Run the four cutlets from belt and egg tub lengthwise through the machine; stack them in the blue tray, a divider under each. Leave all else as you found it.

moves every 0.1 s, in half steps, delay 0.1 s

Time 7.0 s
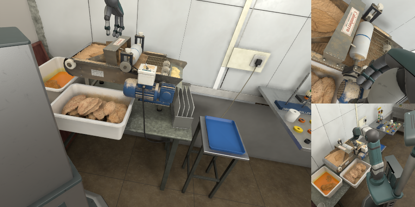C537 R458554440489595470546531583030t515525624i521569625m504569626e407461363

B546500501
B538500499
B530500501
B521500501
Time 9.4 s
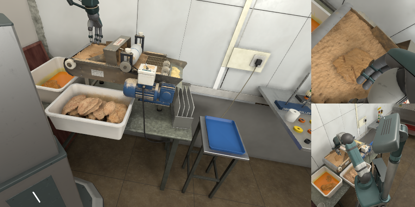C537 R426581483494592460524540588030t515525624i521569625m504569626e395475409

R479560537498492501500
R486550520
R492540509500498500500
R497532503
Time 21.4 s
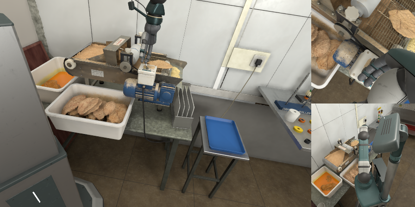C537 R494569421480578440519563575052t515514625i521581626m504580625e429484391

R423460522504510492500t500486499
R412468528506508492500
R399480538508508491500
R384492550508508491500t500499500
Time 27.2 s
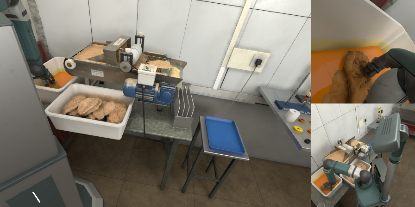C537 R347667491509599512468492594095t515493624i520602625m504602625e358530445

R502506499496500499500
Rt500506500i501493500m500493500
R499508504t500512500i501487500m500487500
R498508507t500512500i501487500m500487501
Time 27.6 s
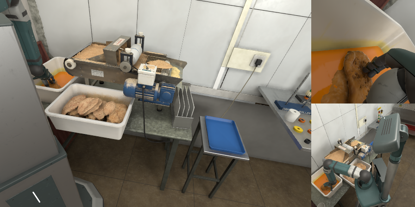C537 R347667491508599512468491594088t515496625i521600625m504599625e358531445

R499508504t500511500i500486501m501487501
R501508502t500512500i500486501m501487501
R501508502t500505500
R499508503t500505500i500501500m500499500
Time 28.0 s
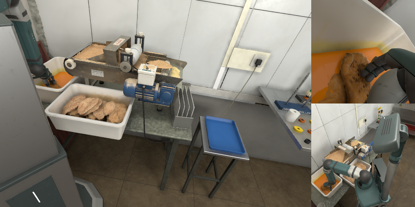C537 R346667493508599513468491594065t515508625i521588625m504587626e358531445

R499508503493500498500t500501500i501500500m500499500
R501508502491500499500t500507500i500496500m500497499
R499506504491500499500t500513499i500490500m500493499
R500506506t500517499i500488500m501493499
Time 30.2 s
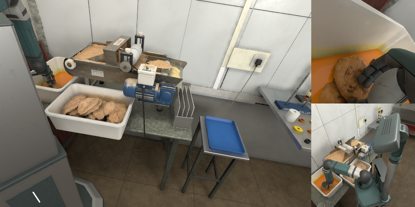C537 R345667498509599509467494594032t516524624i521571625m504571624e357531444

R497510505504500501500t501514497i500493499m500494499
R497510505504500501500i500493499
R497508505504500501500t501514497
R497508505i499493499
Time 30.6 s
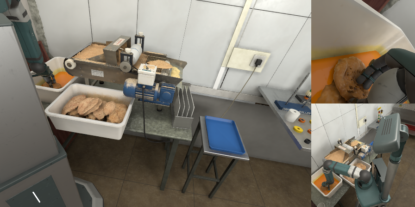C537 R344667499508599514468490594029t515525624i521568624m504569624e357532445

R498508507500500500500t501515497m500495500
hold
Rm500495499
Rt501516496i500493498m500495498
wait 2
Ri500494499
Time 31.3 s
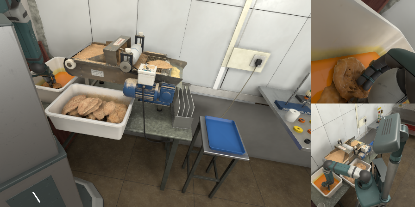C537 R344667500508599515468488594024t515527624i521566624m504567624e357533445

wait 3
Rm501495499
hold
hold
R500506500t501510498i500497500m500499500
R501504497t500492502i500513503m500514502
R501502496t500473502i500528502m500528502
R503500495t501468500i500531500m500531500
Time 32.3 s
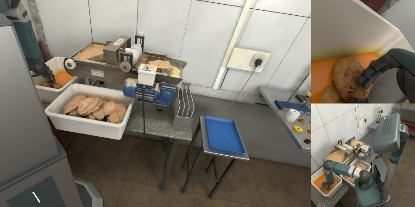C537 R344667499508599515468488594037t515521625i521572626m504574626e357532445

R503494495497500499500t501472497i501529497m500527498
R503488495496500499500t500486498i501521495m500519497
R503476490489500498500t500496499i501509497m500505499
R505462490482500498500i500499500m500498500
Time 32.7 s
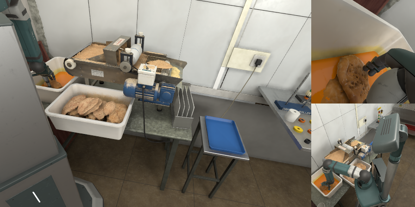C537 R345665498508599512468491594096t515491624i521606624m504606624e357530444

R508458485473502494500i500495502m500495501
R510464480464502493500
R512474479462502494500
R513482481464502493500
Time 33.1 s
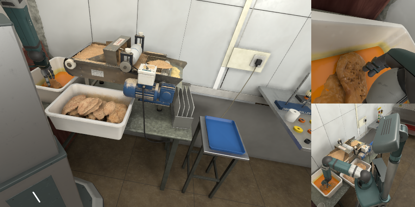C537 R347657493512599491469513594096t515492624i521603625m504602625e358519442

R509490484473500494500i500499500
R506494492482500498500
R503498495
hold
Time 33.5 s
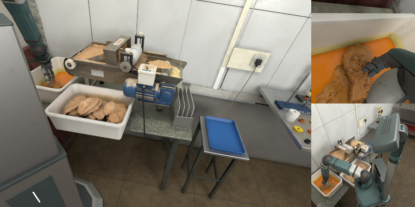C537 R349655490515595474470530591095t515492624i521601625m504602625e359516442

R500500500500500500500
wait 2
R493502511500498500500
R482504523499494498500
R468510536499490498500
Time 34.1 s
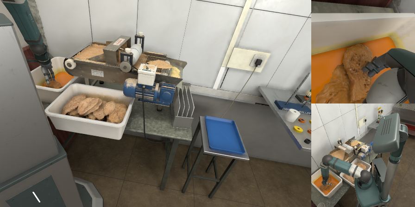C537 R348655490516595474470530590095t515492624i521601625m504602625e359517442

R458516546501488497500
R468528536502490499500
R482536521502494499500
R492534509
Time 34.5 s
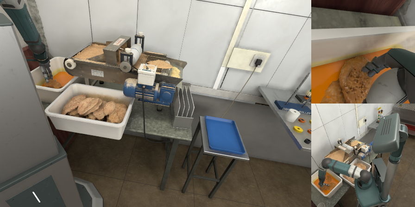C537 R341659499519595475463531588095t515492624i521601625m504602625e355524443

R499528503
R503518501501504502500
R508512504499508503500i500501500
R514510510495516504500
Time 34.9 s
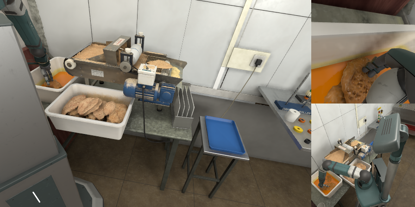C537 R340663500518595477463529588094t515492624i521601625m504601625e355530444

R520508514496524506500i500502500m500502501
R523508518496528508500
R523508520494528508500i499503499
R520508514496520506500m499503500
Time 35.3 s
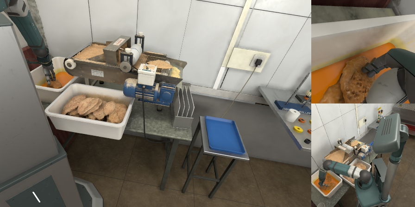C537 R342664503510596474475528593094t515492624i522600626m505601626e357531444

R518506509497514503500
R514496504i498504499m498504500
R510484499496502499500
R512472492495498497500
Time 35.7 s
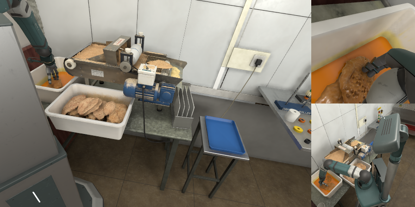C537 R344663506504596473484528595095t515492624i521602625m505602626e359531445

R516464486499494496500i500499500m499501499
R525470475500488494500m501499499
R530482464499482492500i501498501m501498500
R528492470500484494500
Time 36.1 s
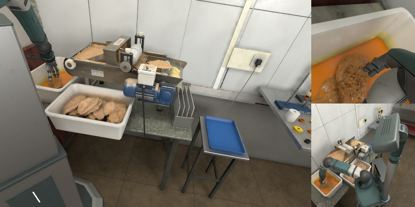C537 R348657502508596472480529594096t515492624i520603625m503604625e360524444

R518496479501490496500
hold
R503500497
hold
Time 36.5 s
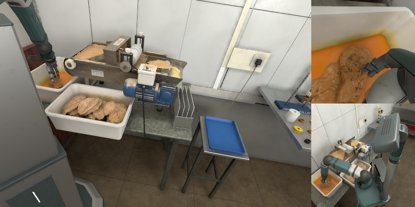C537 R352656498514595473474530592095t515492624i521602626m504602625e362520443

hold
R498504501504500501500
R496510499511502502500
R493518498519506506500
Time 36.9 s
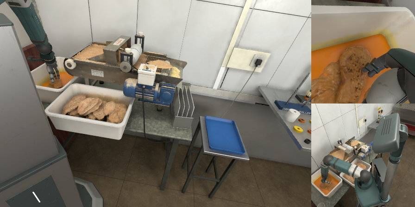C537 R352656498514596475474527592095t515492624i521602626m504602625e362520443

R493526498529510509500
R491532499533510510500
R491534499533508510500
R495534497526506508500
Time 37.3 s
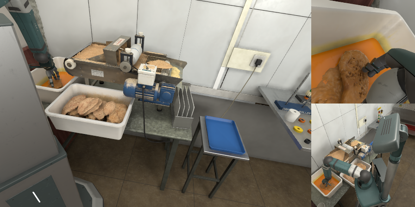C537 R350662498506600495479506597095t515492624i521601626m504602626e361524444

R497530497516504505500
R497524499510500503500
R499522498506500500500
R499518498
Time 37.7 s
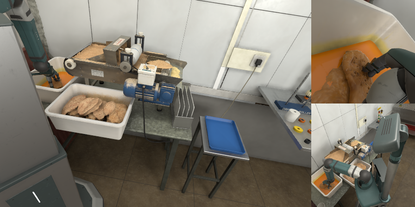C537 R349667499502600508481493598096t515492624i521603625m504602625e361531445

hold
hold
R499510503497500499500t500507500i501494500m501494500
R499510504500500500500t500513500i500488500m500488500
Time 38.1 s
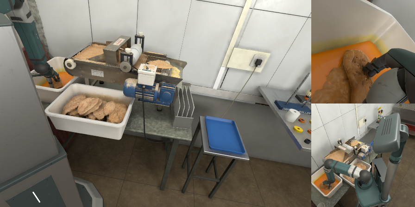C537 R349668499502600510481491598096t515492624i521603625m504603625e361533445

R498510507t500513500i500487500m500488500
R497510505t500513500i500486500m500488500
R499510503497498499500t500515500i500485500m501488500
R499510503t500508501i500486501m501488501
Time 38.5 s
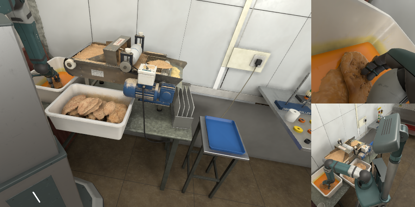C537 R349668501501599512481489598073t515503624i521592625m504591625e361533445

R499510503496500499500t500508500i500499501m500494500
R499510503t500502500m500495500
R499510504493500498500t500501500m500495500
R497508505t500499500
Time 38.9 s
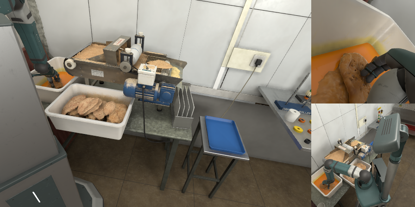C537 R349668502501599512481489598067t515506624i521590625m504586625e361534445

R497508505493500498500
R499508504491500499500t500502500m501500500
R500506506491500499500t500509500i501496500m501498499
R498506507491500499500t500515500i500492500m500496499
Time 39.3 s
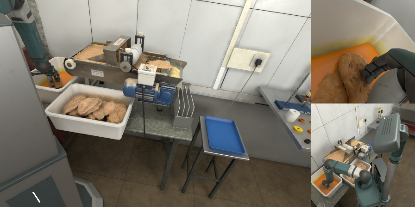C537 R348668503502600509481492598068t515504624i520589625m504585625e361533445

R497506505491498499500t500519499i500490500m500493499
R499506503t501517499i500490500m500493500
Rt501515499i500490500m500492500
R499508498496500499500t500511498i500491499m500492500
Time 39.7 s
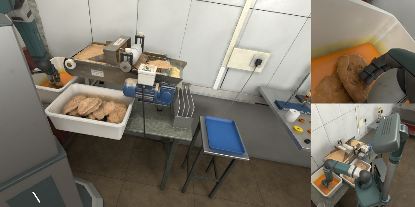C537 R348667504502600506481494598044t516521624i521580625m504579624e360533445

Rt499505499m500493500
Rt499501500i500495500m501494500
Rt499499500
R499510498497500499500t500505500i500493500m500495500
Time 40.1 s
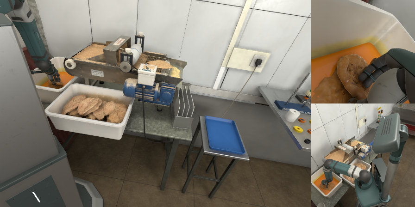C537 R348667505502600506481494598036t516524624i520577625m504572625e360533445

R501510502502500499500t501512497i500489498m500494499
R499510503506500500500i500489498
R499510503506500500500t500512497i500489498m500495499
R499510503504500501500
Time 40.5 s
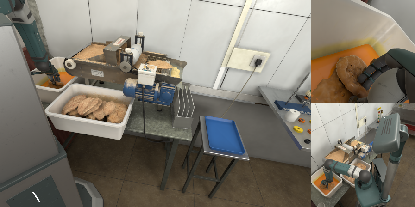C537 R348668506502599511481490598026t516529622i520572624m504567624e360534445

R499508503502500499500m500497500
R499508503502500499500t500506499i500492499m500497500
R499508504t500506499i500492499
R499506504500500500500t500507499i500492499m500497500
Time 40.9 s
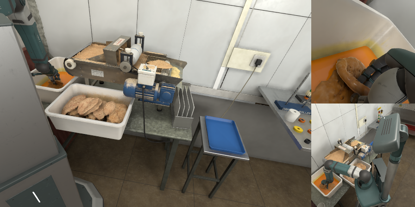C537 R347668507501599515481486597018t516533622i520569624m504563623e360536446

R499508503502500499500i500492499
R499508503504500499500t500507498i500492499m500497500
R499508503504500499500t501508498m500497500
R499508503502500499500i500492498m500497500
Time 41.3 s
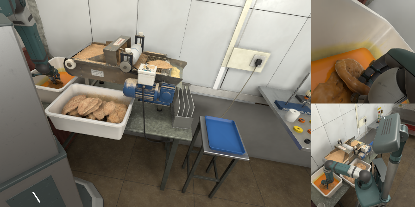C537 R347668508500598518481482597014t516535622i520566625m504561624e360537446

Rt501508498m500497500
Rt500509498i500492498
Rm500497499
R500506500
R500498500i500492498
R498486501496500499500
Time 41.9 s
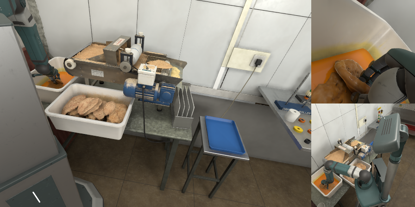C537 R347668508500598519481481596012t516536622i520565624m504560624e360537446

R498466501m501497499
R496444501496498499500
R496434501495498497500m500496499
R496430501493500498500
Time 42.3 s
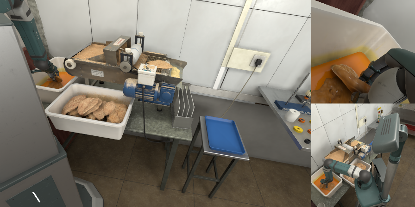C537 R347661508501598517480483597011t516536622i520563624m504560624e360530445

R498430501491500499500
R497432499489500498500t501508498
R499432496487500498500
R499428496484500497500i500493499m501495499
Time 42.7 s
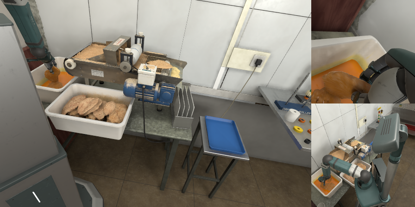C537 R346646508502599511480489597009t516537622i520562624m504560625e360515441

R499418496478500497500
R500406494471500495500t500508497i500493498
R499406492471500495500t500509498i500492498m500494498
R499414492473500496500t500509497
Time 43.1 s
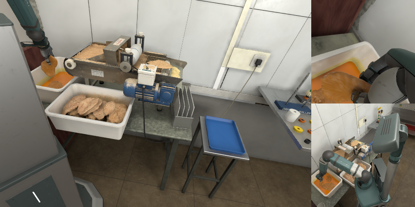C537 R346629506504600495480505598008t516537623i521562625m505559626e361500435

R501436496480500496500
R499460498487500498500t500510497i500492498m500494498
R500480500493500498500i500492497
R500492500
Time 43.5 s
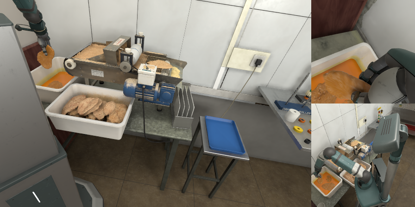C537 R346614504506598480480520596007t516538623i521561625m504559626e362492429

Rt500511497i500491497m500493497
hold
hold
Ri499491497
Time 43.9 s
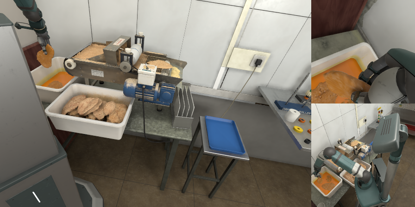C537 R346613504507598479480522596007t516538623i522561625m504558626e362491429

hold
hold
hold
R503488501499498498500
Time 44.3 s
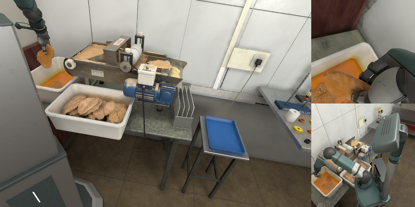C537 R346613504507598479480522596007t516538623i521560625m503558626e362491429

R509472501499494498500m501493497
R518448502502490493500
R525426504501484491500
R532402506502480489500
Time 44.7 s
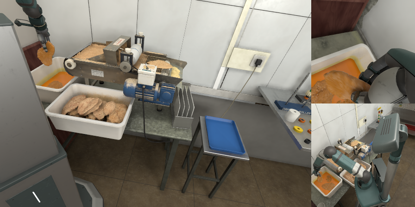C537 R349608505510597480476522595007t516538623i521560625m504558626e363488427

R539386508502478487500
R554390511502478487500
R573404515503480484500
R596434520506484485500
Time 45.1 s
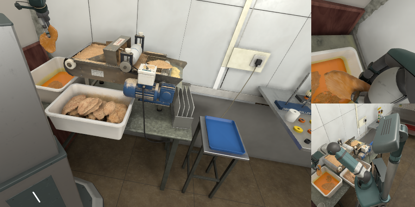C537 R358585507522596485464523590006t516538623i521560625m504558626e368478418

R612462525506490485500
R621486527506494485500
R625500525508496487500
R623514520506498487500
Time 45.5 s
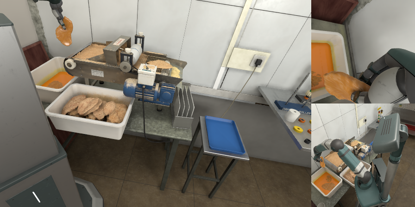C537 R381575512534594491458523588006t516538623i521560625m504558626e375476416

R616524512504498486500
R599538500502496489500
R583548491501498489500
R568554483499498492500t501511496
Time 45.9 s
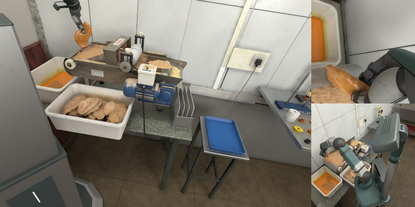C537 R405580515542591495459524588006t516538623i521560625m504558626e384480419

R556554483500498494500
R542552481498498494500
R529544480
R522536478499500496500
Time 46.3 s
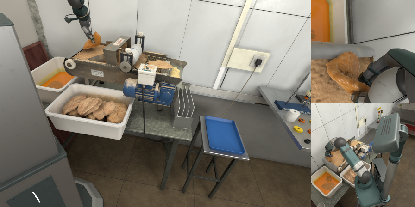C537 R417592512547588495459527587006t515537623i521559625m504558626e389484422

R516530480501498496500t501512496
R515526482
R512522485499500498500
R508512491
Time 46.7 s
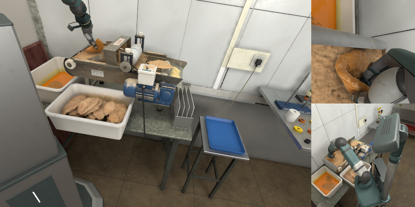C537 R421599508549587495459528587006t516537624i521559625m504558626e391486423

hold
hold
hold
R506502494t501509497i500495499m500495498
R509500489t500498499i500503500m500504499
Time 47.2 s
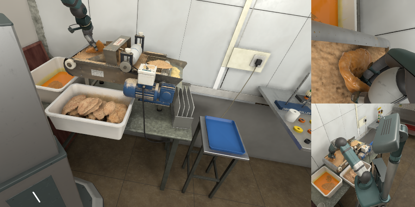C537 R421600507549587495459528587006t516537624i521558624m504558626e392486423

R509498484t499486501i500512501m500512499
R509496482497500499500t499483500i500514500m500515499
R511494482t499484500i501513500m500513500
R509494482t499489500i501511500
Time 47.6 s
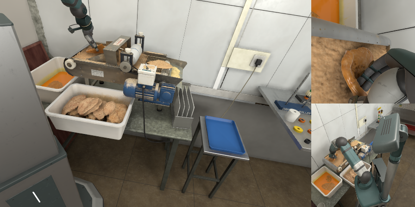C537 R423599504549587495459529587027t516526624i520568625m504568625e392484422

R507492483497500499500t499493500
R507486483496500499500t500499500
R506476481492500503500t500503500
R504466482491502503500t500504500i500498500
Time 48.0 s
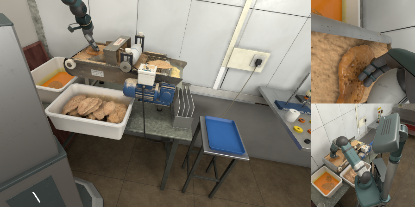C537 R424597500550586493459530586047t515515624i521578625m504575625e392482419

R501462483491502503500i500496500
R499458485491504505500
R498448488487504506500
R498436488485506507500
